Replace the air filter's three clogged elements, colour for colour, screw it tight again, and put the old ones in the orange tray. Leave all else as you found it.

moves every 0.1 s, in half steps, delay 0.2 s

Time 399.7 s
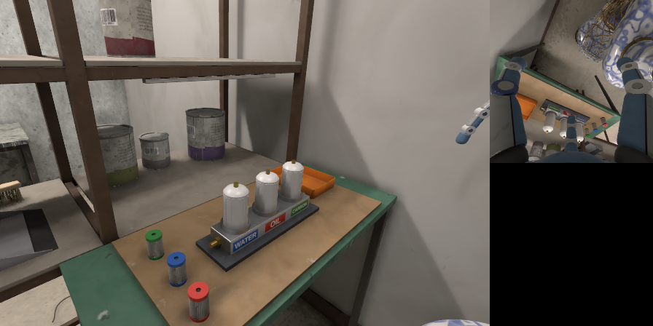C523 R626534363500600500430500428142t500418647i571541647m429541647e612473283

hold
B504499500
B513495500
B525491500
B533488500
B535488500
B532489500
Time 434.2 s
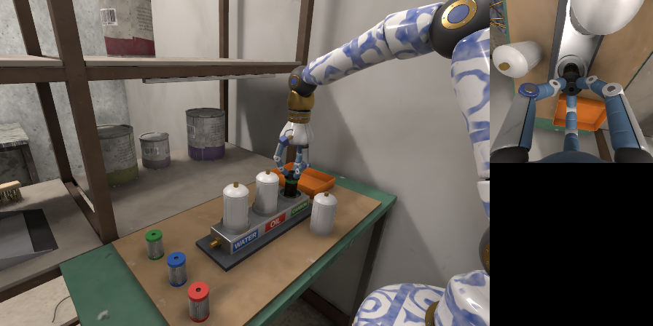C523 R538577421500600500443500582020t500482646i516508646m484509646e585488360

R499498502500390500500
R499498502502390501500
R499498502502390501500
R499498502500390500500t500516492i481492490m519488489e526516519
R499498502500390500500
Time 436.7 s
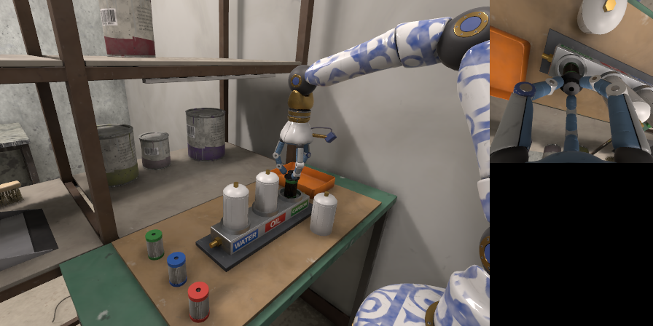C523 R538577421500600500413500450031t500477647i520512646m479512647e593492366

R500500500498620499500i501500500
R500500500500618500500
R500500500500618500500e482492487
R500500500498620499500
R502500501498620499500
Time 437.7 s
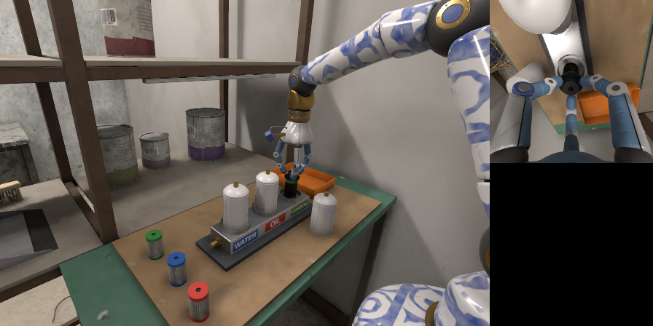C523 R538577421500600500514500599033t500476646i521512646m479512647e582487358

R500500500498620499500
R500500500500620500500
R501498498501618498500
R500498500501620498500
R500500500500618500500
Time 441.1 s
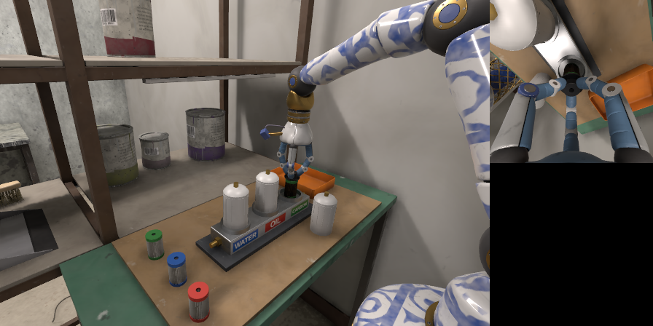C523 R538577421500600500523500597020t500482646i516508646m484509646e581487358

R500498503500382500500i481491489
R500498503500382500500
R500498503502382501500
R500498503502380501500
R499496502500380500500e526512519
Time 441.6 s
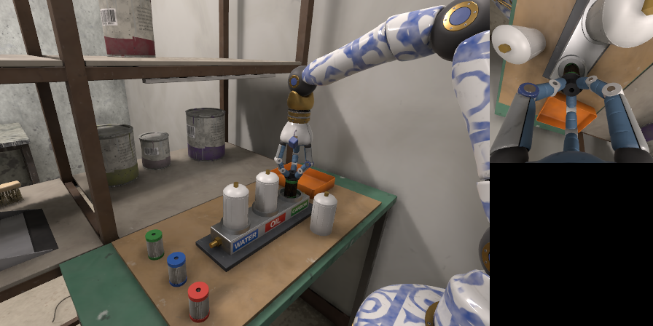C523 R538577421500600500423500564020t500482646i516508646m484509646e587489362

R499496502500382500500
R499496502499382502500
R500498500499380502500
R500500500502382501500i480492489m519487488
R500498500502384501500e527518520
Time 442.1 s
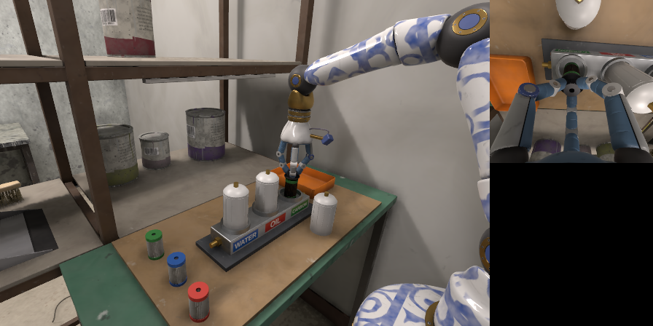C523 R538577421500600500405500470020t500483646i516508646m485510646e593492366

R500498500502398501500
R500498500500418500500
R500500497500452500500
hold
R500500500t500513494i483494492m516489491
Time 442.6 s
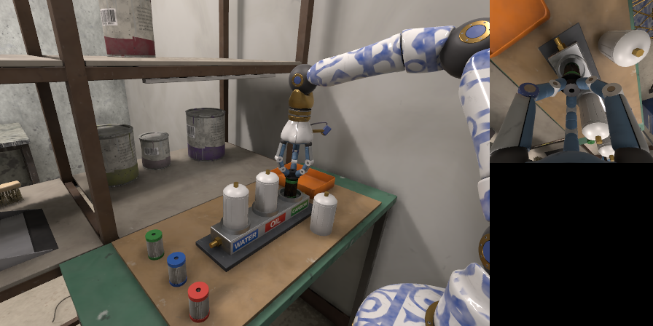C523 R538576421500600500482500402020t500483646i516508646m484509646e599496371

Rt500510496i486496494m513491493
R500496500t500510495
R500484500m514491492
R498472503500502500500
R489470512500510500500
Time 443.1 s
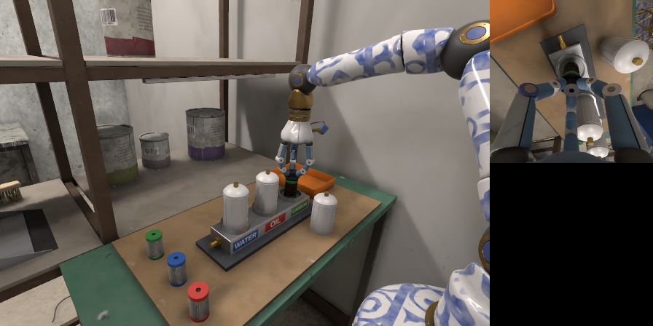C523 R538576421500600500490500401020t500482646i515509646m483509647e600496371

R478480523500518500500i487493493m516491492
R462506539500524500500
R452534549500532500500
R448560554500534500500t500511495m517491491
R449576552501536498500t500512494i484492491m519489490
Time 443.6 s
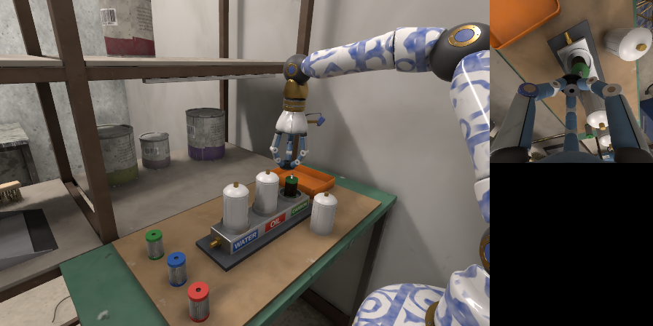C523 R534571426500600500478500402020t500483646i515510646m483509647e594498373

R452586549501536498500t500514493i483491490m520488488
R455588544502534501500t500515493i482490489m521488487e448574537
R467588535502528501500e463568530
R481586523503522500500i482491490
R489568512504514501500
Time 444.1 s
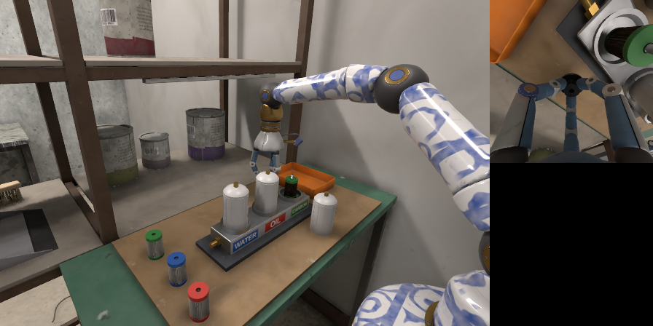C523 R520591439500600499448499415020t500483646i515509645m483509647e578516385

R496548502
R502528501
R502516501500500500500t500512494i484493492m518489490
R500508500t500510496i487495494m514491493
Rt500511495i485494492m516490492
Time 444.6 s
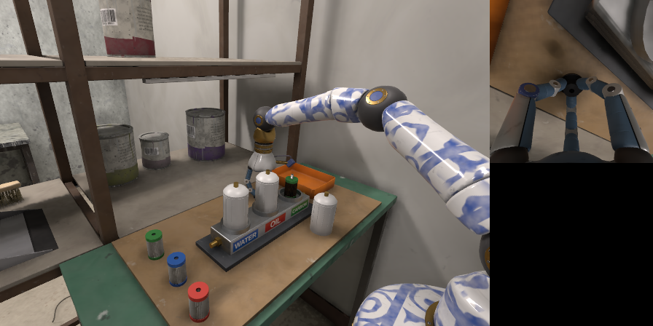C523 R518607443500600500439500421020t500483646i515509646m484510646e575525388

Rt500513494i483493491m518489490
Rt500515493i481492489m520488489
R500500500500500500500
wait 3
R500500500
hold
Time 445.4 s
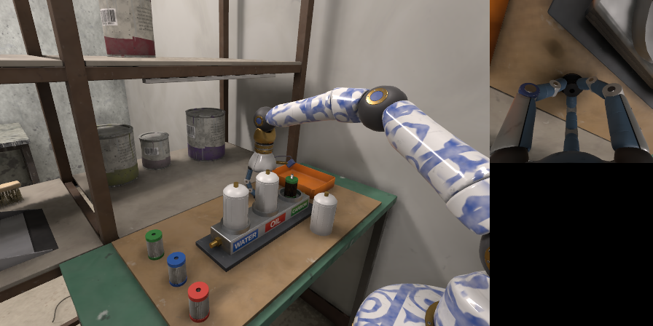C523 R518607443500600500439500421020t500483646i515509645m484510646e575525388

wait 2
Rt500513493i482492490m519488489
R500504500500496500500t500506497i491496496m510494495
R500508500500494500500t500499500i500500501m501500500
Ri501501500m499501500
R500506500t500499500i501501500m498501500
R500504500t500498500i502501500m498502501
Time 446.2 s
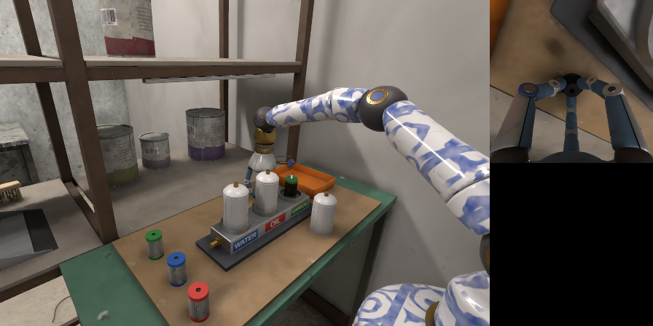C523 R518607443500600500441500419022t500482646i516510646m483510646e575525388

R500498500t500497500i503502500m497502501
R500488500t500489500i509505500m491505500
R501474498500498500500t500485501i513507501m486508500
R505452494500494500500t500488501i510505501m490506500
R511432488500490500500m495503500
R519418481500484500500i502501500
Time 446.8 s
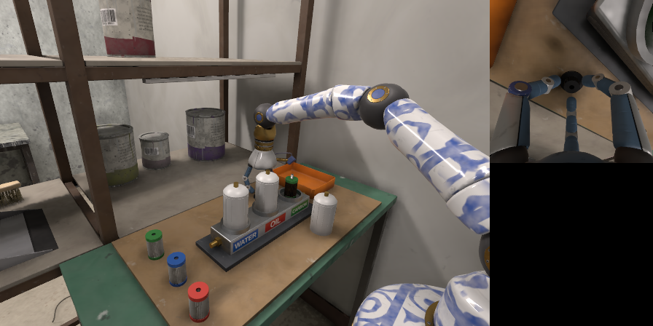C523 R518603442500600500442500419045t500470646i526515646m473516647e575524388

R527414473498478499500
R532412466498476499500
R534418463498476499500
R541432458498476499500
R544450453498476499500e554454467
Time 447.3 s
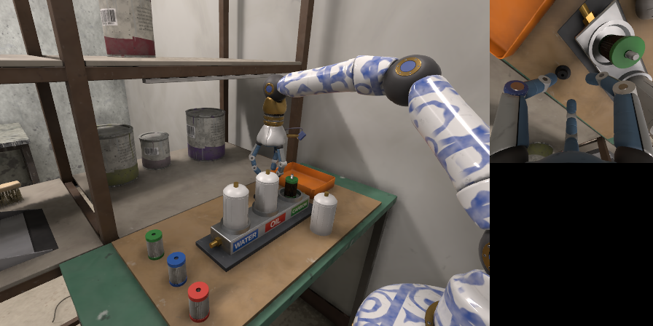C523 R524581436500600501457501410052t500466647i529517647m470517647e582510382

R549472449500480500500
R548492451497486500500
R537504460497492500500
R523510475
R511508488
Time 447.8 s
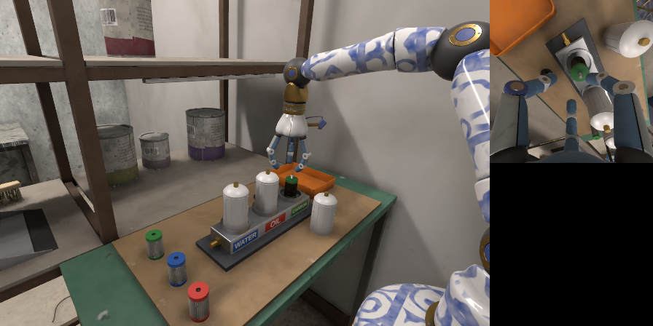C523 R536573423500600501473501404052t500466647i529517647m470517647e596497372

hold
hold
hold
R501512498t500506500i496498500m504497500
R501524498
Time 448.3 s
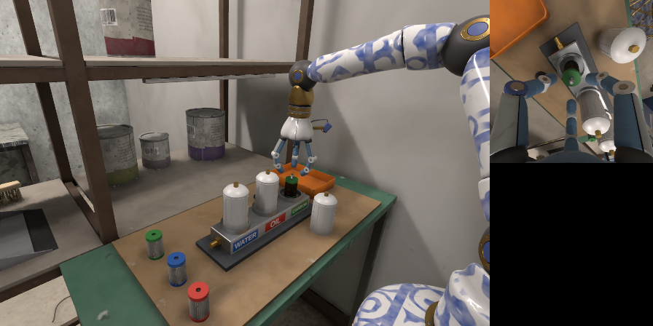C523 R538574421500600500474500403052t500466647i529517647m470517647e599494369

R502538501t500506500i496498500m504497500
R500544500t500506500i496497500m504498500
R500538500t500506500i496497500m504498500
R500524500500500500500t500506500i496497500m504498500
R500512500t500506500i495498500m504498500
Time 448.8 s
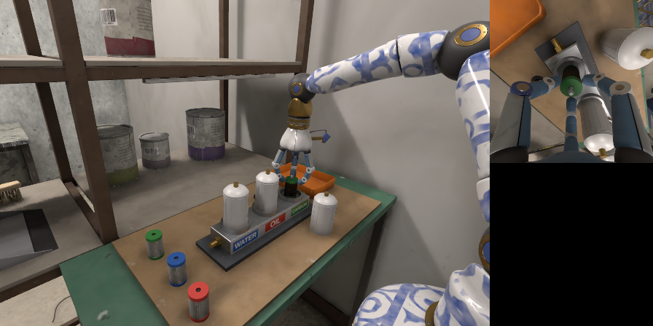C523 R538583421500600500474500403039t500474647i525514647m475514647e598496371

Rt500503500i495498500m504498500
Rt500500499i498499500m504498500
Rt500504499i497498499m503498499
Rt500509496i492495496m508495496
Rt500513495i486493493m512493494
Rt500511495i488493494
Rt500509497i491495496m509495496
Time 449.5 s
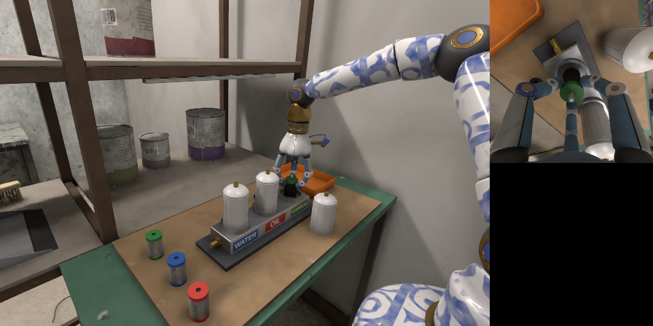C523 R538585421500600500474500403030t500479647i521512647m479512647e598497373

R501496498
R500484500
R500470500m509494496
R500450500
R500434500
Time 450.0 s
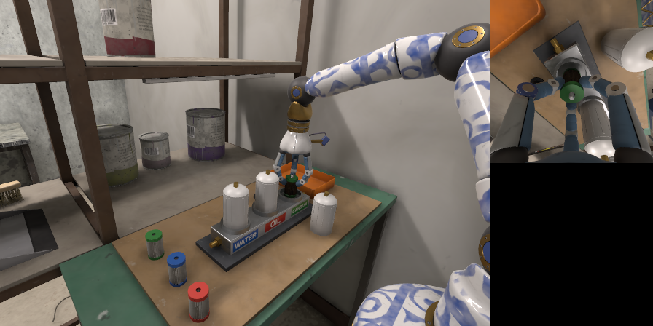C523 R538583421500600500474500403029t500480647i520511646m479512646e598497372

R500426500
R502430501500502500500t500509496i490494496m511493495
R508444509500506500500t500511495i488493494m512492494
R516464519498510499500t500512495i487492494m514492494
R528494536498512499500t500510496i489493495m512493495
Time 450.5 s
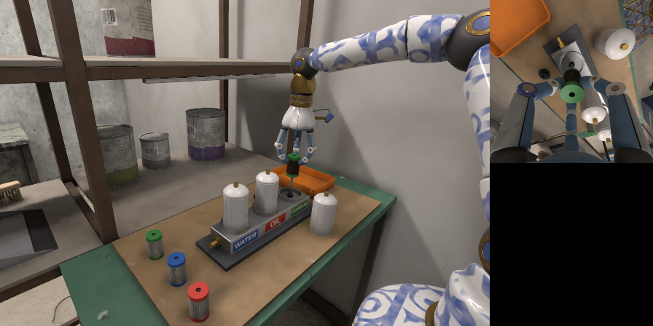C523 R539565421500600500473500404029t500480647i520512646m479512646e598492367

R539520548500512500500t500508497i491494497m509494496e514524525
R549538561500512500500e520532534
R556548569500512500500i491494496
R557552571500514500500i490494495m510493495
R555552567501514498500t500510496i489493495m512493495
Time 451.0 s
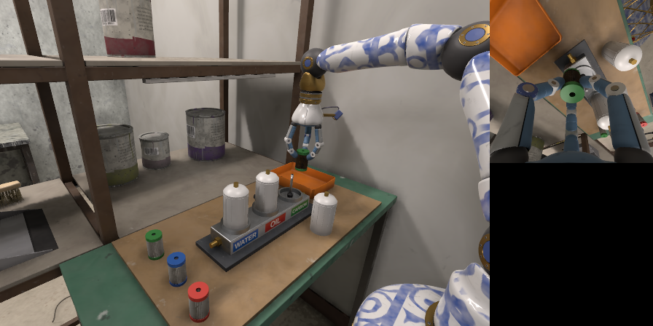C523 R548568433500600499462499407029t500480647i520512647m479512646e600496371

R544542555503510500500t500511495i488493494m513492494
R533530539503508500500i487492494m514492493
R521518525503506500500
R509508514500504500500t500508497i492494496m510494496
R504504505500502500500
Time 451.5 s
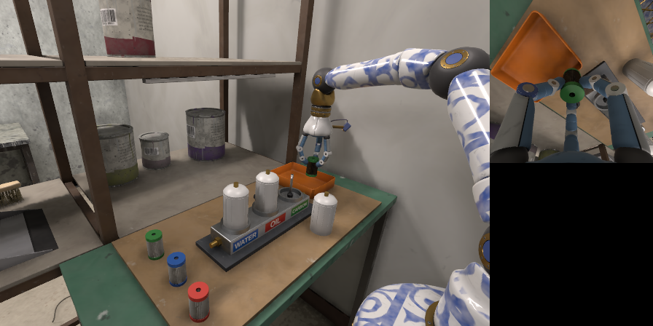C523 R561579448500600499453500412028t500480647i520511646m479512646e603506380

hold
Ri491495496
hold
R500500500
R503512502
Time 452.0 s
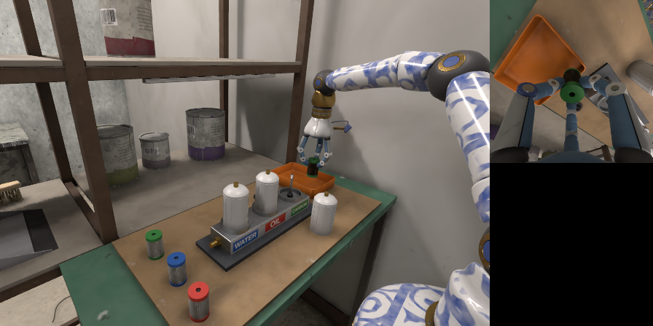C523 R561580449500600500452500412029t500480647i520511646m479512646e603507381

R505530506
R505554506
R502570501
R501564498
R501548498t500510496i489493495m512492494e507520510
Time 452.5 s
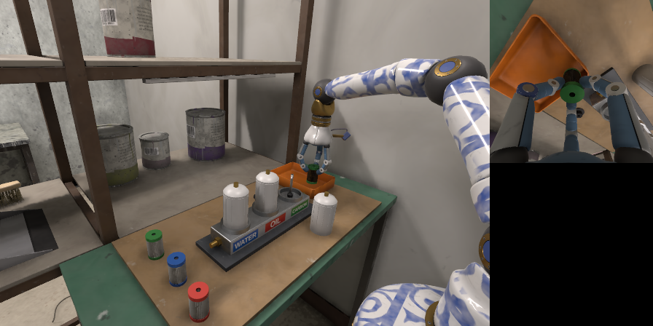C523 R562589450500600499452499412029t500480647i520512646m479512647e604510382

R500530500t500511495i488492494m513491493
R500516500t500508496i491495496m510493495
R498506499t500508497
Rt500508497i491494496
Rt500510496i489494495m512493495
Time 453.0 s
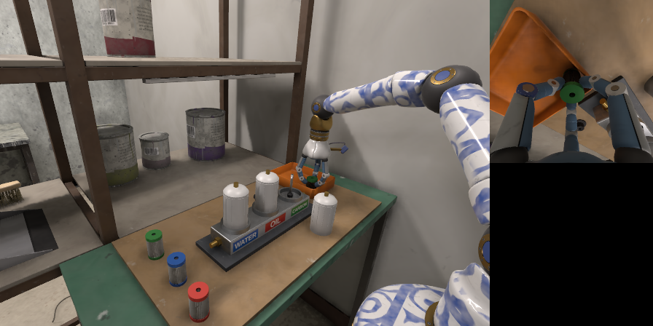C523 R562598450500600500452500412029t500480646i520511646m479512646e605514385

Rt500511495i488493494m513492494
R500500500i487493494
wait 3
R500502500500496500500t500509496i490493495m512493494
R500504500500494500500t500504498i496497498m505497498
R500502500t500499500i501500500m499500500
Rt500499500i501501500m499501500
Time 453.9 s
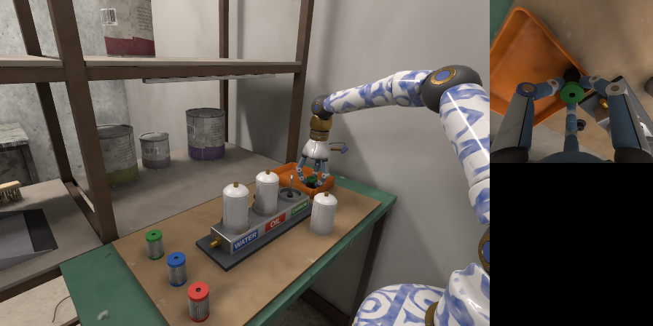C523 R562598450500600500453500412028t500480646i520511646m479512646e605514385

R500498500t500498500i501501500m499501500
R500494500t500498500i502501500m498501500
R500482500t500495500i504502500m496502500
R498466499500498500500t500489500i509505500m491505500
R489448492500494500500t500488500
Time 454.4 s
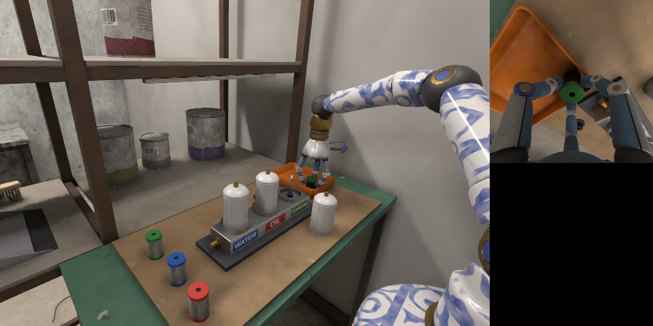C523 R562598450500600500455500411033t500477646i522512646m477513646e605514384

R476436482500488500500m495503500
R453432466500484500500
R434436451500482500500
R423442446500480500500
R421446442498480499500
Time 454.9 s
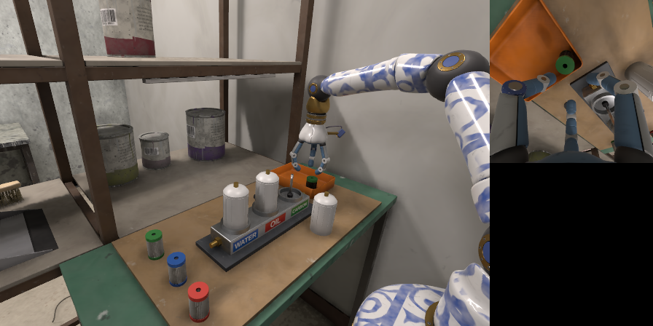C523 R555582445500600500463500407055t500464646i530517646m469518646e602507380

R419450441498480499500e469480485
R419456441500482500500
R417460441499482502500
R413462439499480502500
R412464438500480500500
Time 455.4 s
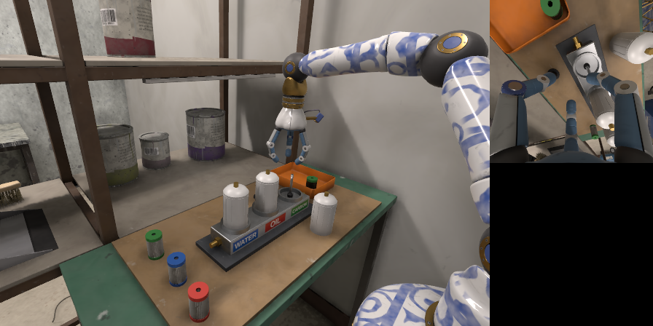C523 R535570431500600501479501402055t500464646i530517646m469518646e594500375

R413468436500480500500
R413480436497480500500
R411492435497480500500
R411502435500480500500e444516499
R411506435502480501500
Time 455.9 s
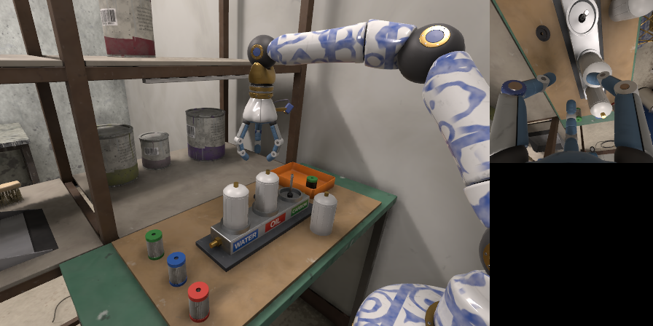C523 R512561414500600500497500400055t500464646i530517646m469518646e581498371

R410510437499480502500
R411514435499480502500
R415526437500480500500
R419538441502482501500
R423552446500482503500
